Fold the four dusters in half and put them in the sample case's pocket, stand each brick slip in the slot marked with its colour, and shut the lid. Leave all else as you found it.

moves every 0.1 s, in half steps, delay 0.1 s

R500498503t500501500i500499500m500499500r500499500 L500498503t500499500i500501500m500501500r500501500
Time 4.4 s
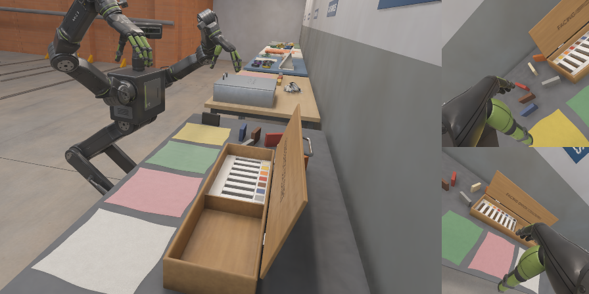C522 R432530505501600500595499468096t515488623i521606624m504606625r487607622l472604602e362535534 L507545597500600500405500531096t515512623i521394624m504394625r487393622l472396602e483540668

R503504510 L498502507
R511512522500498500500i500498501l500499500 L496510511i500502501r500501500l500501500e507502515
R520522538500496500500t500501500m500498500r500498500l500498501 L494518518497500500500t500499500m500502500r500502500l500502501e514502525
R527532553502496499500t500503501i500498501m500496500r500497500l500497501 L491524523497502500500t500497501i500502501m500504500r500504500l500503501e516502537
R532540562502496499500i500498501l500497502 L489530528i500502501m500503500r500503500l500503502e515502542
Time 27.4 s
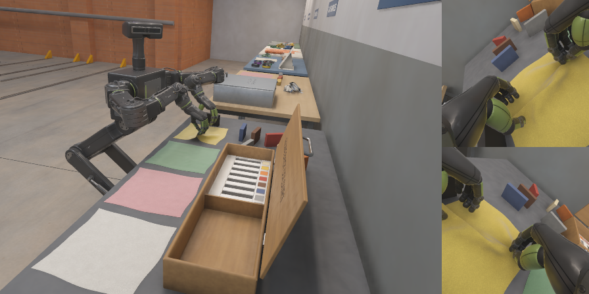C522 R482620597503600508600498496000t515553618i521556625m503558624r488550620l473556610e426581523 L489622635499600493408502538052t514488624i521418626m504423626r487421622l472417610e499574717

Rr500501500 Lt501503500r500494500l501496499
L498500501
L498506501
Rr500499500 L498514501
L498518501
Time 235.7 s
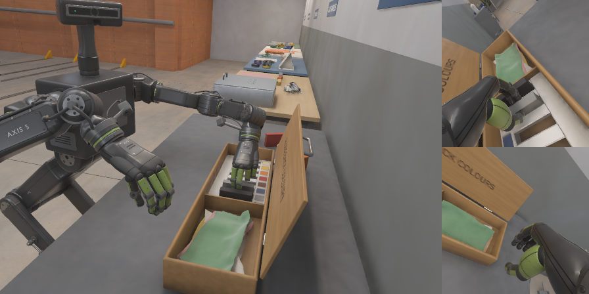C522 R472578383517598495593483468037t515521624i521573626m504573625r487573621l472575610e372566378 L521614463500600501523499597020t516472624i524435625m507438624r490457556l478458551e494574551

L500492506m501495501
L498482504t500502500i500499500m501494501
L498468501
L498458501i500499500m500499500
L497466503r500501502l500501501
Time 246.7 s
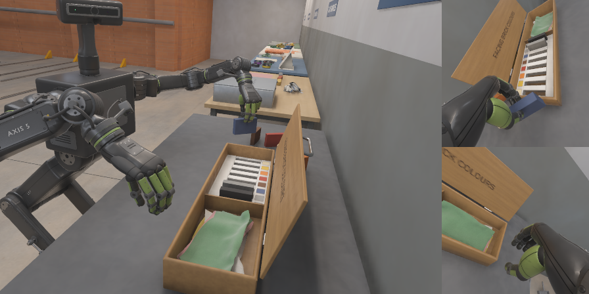C522 R472579383516598495593483468037t515521624i521573626m504573625r487573622l472575610e372566378 L530587546500600500464500593014t515468624i524439626m507439625r490457556l478458551e471565618

L491496413500530500500
L488496407500532500500
L489498404499532498500
L489500404499530498500
L487502403500528500500
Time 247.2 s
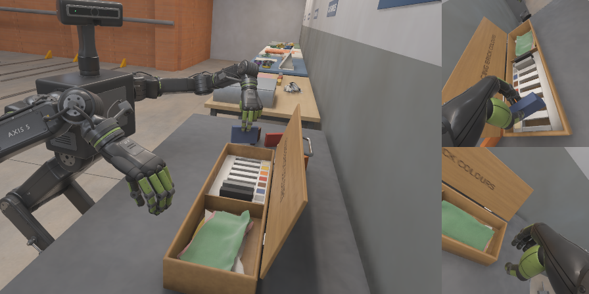C522 R472578383517598495593483468037t515521624i521573626m504573625r487573622l472575610e372566378 L528587522500600500492500600014t515468624i524439626m507439625r490457556l478458551e484566602

L489502404500526500500e536494422
L489502404499524498500e530492421
L489506404499520498500e526498417
L489512404499518498500e522500415
L490520408500514500500
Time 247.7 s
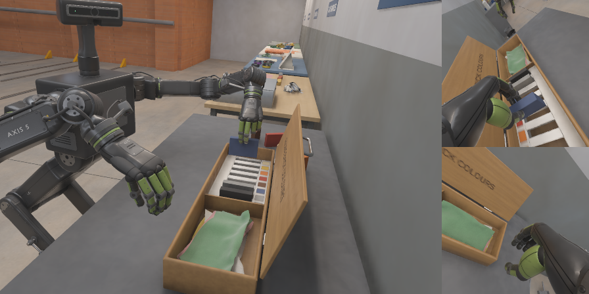C522 R472578383517598495593483468037t515521624i521573626m504573625r487573621l472575610e372566378 L525589495500600500514500599014t515468624i524439626m507439625r490457556l478458551e493565580

L491524416500512500500
L491534431499508498500
L494540447499504498500
L495538467
L496528480
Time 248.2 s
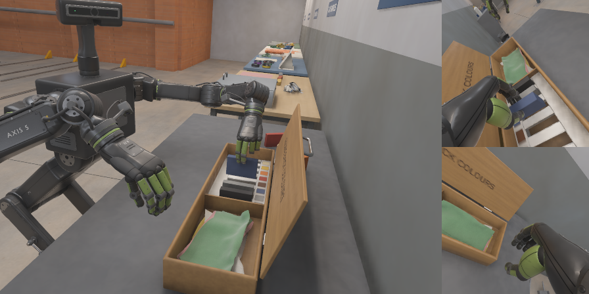C522 R472579383517598495593483468037t515521624i521573626m504573625r487573621l472575610e372566378 L523598476500600500522500597014t515468624i524439626m507439625r490457556l478458551e495568562

L498514491499500498500
hold
L498496501
hold
hold
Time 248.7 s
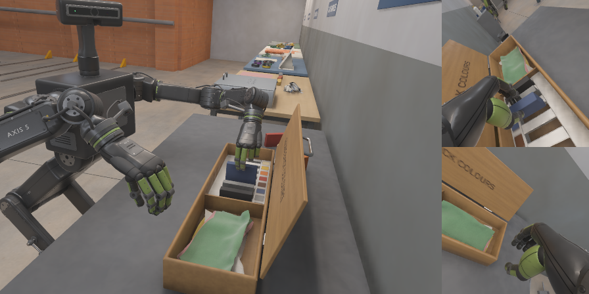C522 R472579383517598495593483468037t515521624i521573626m504573625r487573622l472575610e372566378 L523602474501600500522500597014t515468624i524439626m507439625r490457556l478458551e495570560

hold
L498496504
L498496507
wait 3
L498498501503500500500
L497502500506500500500
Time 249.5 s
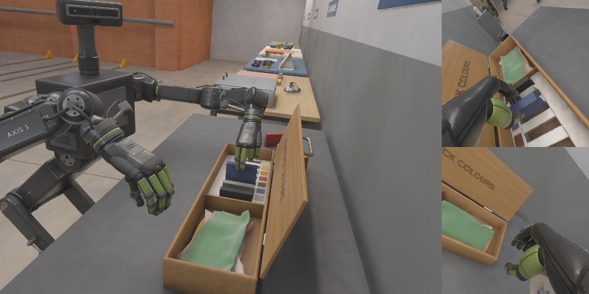C522 R472579383517598495593483468037t515521624i521573626m504573625r487573622l472575610e372566378 L523602474501600500522500597014t515468624i524439626m507439625r490457556l478458551e495570560

L499504498506498500500
L497506500
L498508501
L498510504
L500508503
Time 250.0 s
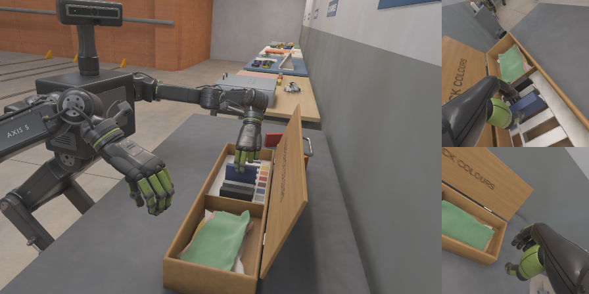C522 R472579383517598495593483468037t515521624i521573626m504573625r487573622l472575610e372566378 L523604474500600503522497598014t515468624i524439626m507439625r490457556l478458551e495570559

L500508503500500500500
L498508501
L497508503
L497506503
L498508504
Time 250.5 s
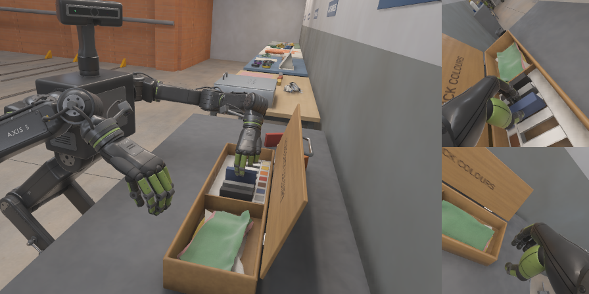C522 R472579383517598495593483468037t515521624i521573626m504573625r487573622l472575610e372566378 L523607474500600503522497598014t515468624i524439626m507439625r490457556l478458551e495572559

L500508503
L500508503
L498506501
L497506503
L497506503t504474490i497515495m499510496e502498499
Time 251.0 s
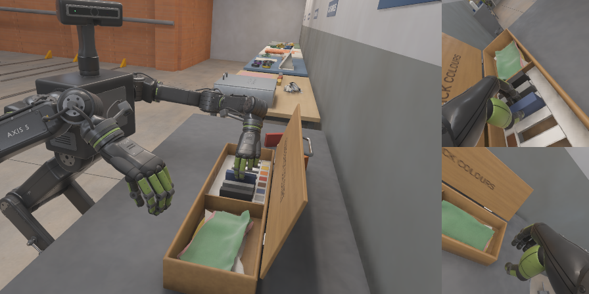C522 R472579383517598495593483468037t515521624i521573626m504573625r487573621l472575610e372566378 L523610474500600503522497598014t515468624i524439626m507439625r490457556l478458551e495574559

L500508503e500498500
L500506503
L500508503
L498510501
L498496501
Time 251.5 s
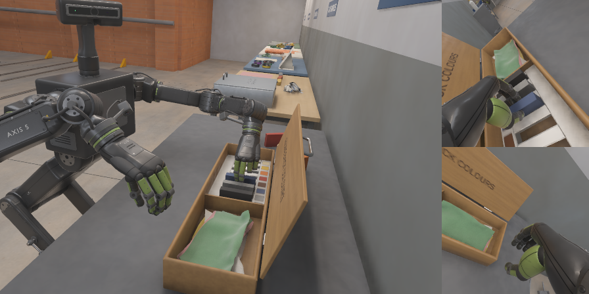C522 R472578383517598495593483468037t515521624i521573626m504573625r487573622l472575610e372566378 L523612474500600503522497598014t515468624i523439626m506439625r490457556l478458551e495574559

hold
L498496501
hold
hold
hold
hold
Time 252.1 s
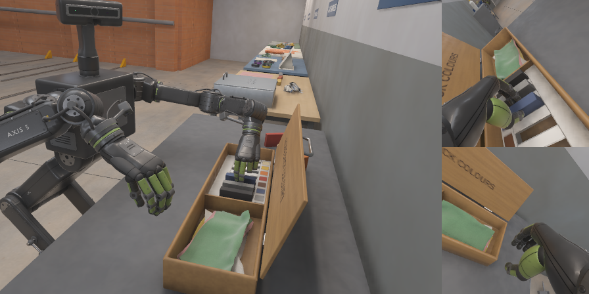C522 R472579383517598495593483468037t515521624i521573626m504573625r487573622l472575610e372566378 L523612474500600503522497598014t515468624i523439626m506439625r490457556l478458551e495574559

L500500503
L500502503
L498504501
L498506501
L498508501
hold
L498496501
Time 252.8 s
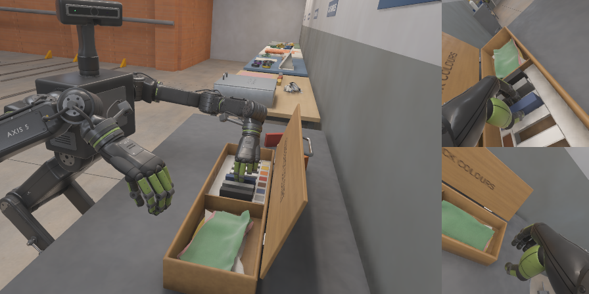C522 R472578383517598495593483468037t515521624i521573626m504573625r487573622l472575610e372566378 L523613474500600503522497598014t515469624i523439626m506439625r490457556l478458551e495575559

hold
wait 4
L498498501t502479493i499512496m500508497
Lt501492498i500505499m500503499
Lt500501500i500499500m500499500
L498498504t500503500i499497500m500497500
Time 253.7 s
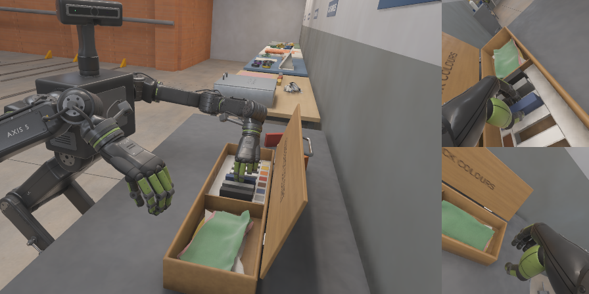C522 R472578383517598495593483468037t515521624i521573626m504573625r487573622l472575610e372566378 L523613474500600503522497598015t515469625i524439626m506439625r490457556l478458551e495575559

Lt500503500i499496500m500495500
Lm500496500
Li500498500
Lm500496501
hold
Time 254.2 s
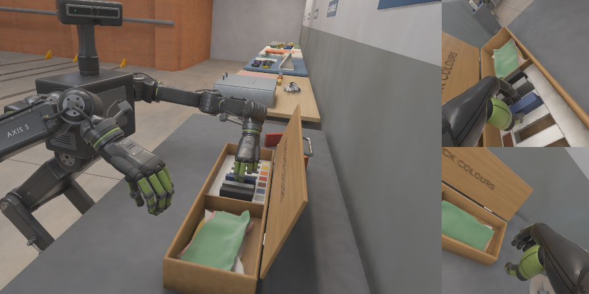C522 R472578383517598495593483468037t515521624i521573626m504573625r487573621l472575610e372566378 L523613474500600503522497598022t515473625i523434626m506437625r490457556l478458551e495575560

hold
L498498501t500501500i500499500m500495501
L500496503m500494501
L500494503m500493501
L498486501
L498478501t500502500i500497500m500492500r500501501l500501501
L497466503i500498500r500501502l501502503
L498458504t500501500m500501500r500502506l501502505
